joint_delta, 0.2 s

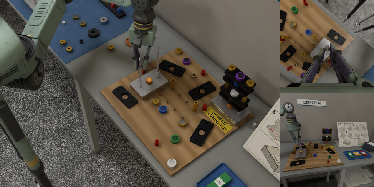R joints -39 100 72 113 60 96 66, 583 -172 957, -21 -15 -97, -58 82 0, 15. Torso joints 618. Base. Camera 35 -824 1909, 38 46 -80, 76 -65 -1

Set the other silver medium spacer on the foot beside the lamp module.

R493462551530553464503485 B500500500
